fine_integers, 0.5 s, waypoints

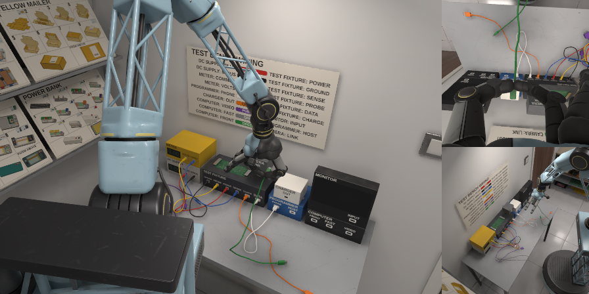R 527 -252 312, 14 -10 -98, 37 93 -4, 0, tips 0 -14 158, 30 123 158, 0 6 160, -30 125 156. Base. Camera -403 -237 975, 85 12 -52, 15 -99 2
52741,-25244,31151,5539,29294,-1104,0,0,-1382,15795,3034,12324,15757,0,583,16033,-3034,12545,15588,0,0,0

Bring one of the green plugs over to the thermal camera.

61685,-19890,23011,5435,29279,-1069,0,0,-830,15472,3034,12261,15814,0,-394,15456,-3034,12571,15564,4,0,-6
